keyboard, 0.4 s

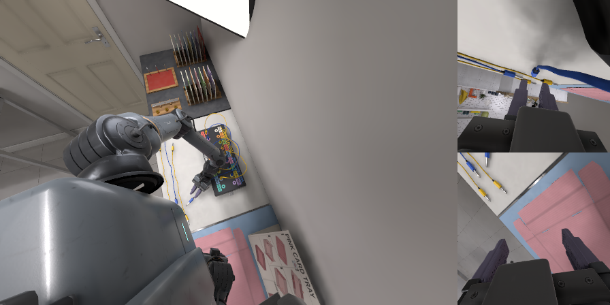R -85 766 -159, -27 96 5, 95 28 -17, 94. L -203 942 115, -51 62 -60, 76 0 -65, 24. Head 64 68. Camera 994, 0 93 37, 100 0 0

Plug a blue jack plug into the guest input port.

L> a18 f26 s20
